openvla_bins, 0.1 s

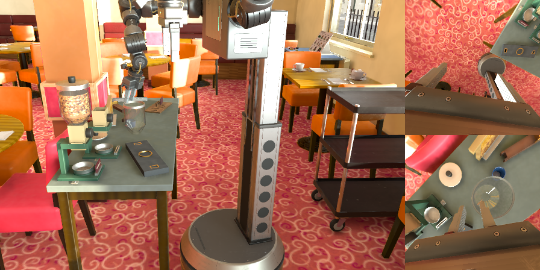R -354 -173 1685, -31 81 49, 46 -33 83, 32. L -88 -225 965, -1 93 37, -27 -36 89, 110. Base. Camera 668, 1 -93 -37

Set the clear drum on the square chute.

125 136 132 128 128 128 73 128 128 128 128 128 128 255 128 128 128
